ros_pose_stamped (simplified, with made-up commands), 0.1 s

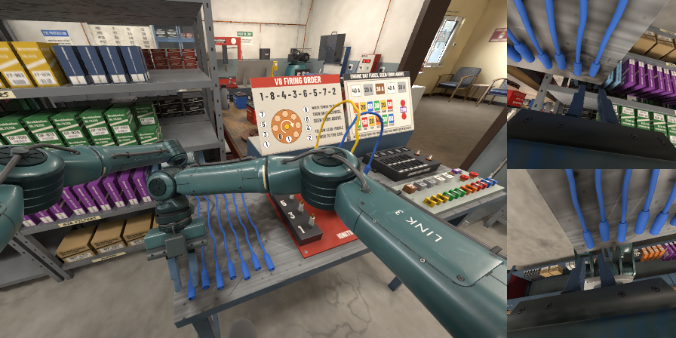R 305 127 939, -50 -12 -86, 27 -96 -2, 23. L 748 256 941, 68 20 -70, -28 96 0, 23. Base. Camera 118 -4 1342, 83 -4 -55, -5 -100 0
right_pose: {position: {x: 0.3053, y: 0.1271, z: 0.9388}, orientation: {x: 0.955, y: 0.131, z: -0.264, w: 0.028}}
right_gripper: {position: 0.0232}
left_pose: {position: {x: 0.7482, y: 0.2561, z: 0.9413}, orientation: {x: -0.130, y: 0.914, z: 0.053, w: 0.381}}
left_gripper: {position: 0.0232}
base: {forward: 0.0000, left: 0.0000, turn_left: 0.000}

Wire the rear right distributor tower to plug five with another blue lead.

right_pose: {position: {x: 0.3073, y: 0.1273, z: 0.9327}, orientation: {x: 0.955, y: 0.133, z: -0.264, w: 0.029}}
left_pose: {position: {x: 0.7488, y: 0.2554, z: 0.9347}, orientation: {x: -0.128, y: 0.914, z: 0.052, w: 0.381}}
base: {forward: 0.0000, left: -0.0001, turn_left: 0.000}
